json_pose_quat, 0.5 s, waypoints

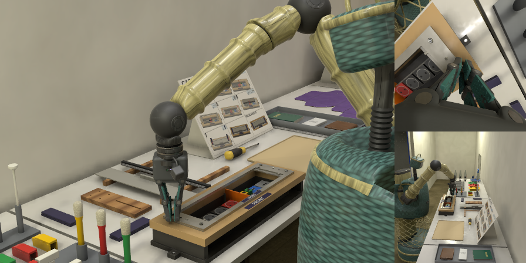R 439 258 94, -2 0 -100, 62 79 -1, 7. Base. Camera -620 964 698, 77 -57 -30, -60 -80 -2
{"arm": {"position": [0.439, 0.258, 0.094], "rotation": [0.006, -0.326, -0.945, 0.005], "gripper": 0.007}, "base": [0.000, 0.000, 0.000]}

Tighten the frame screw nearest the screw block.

{"arm": {"position": [0.440, 0.259, 0.094], "rotation": [0.000, -0.397, -0.918, 0.006], "gripper": 0.000}, "base": [0.001, 0.000, -0.001]}
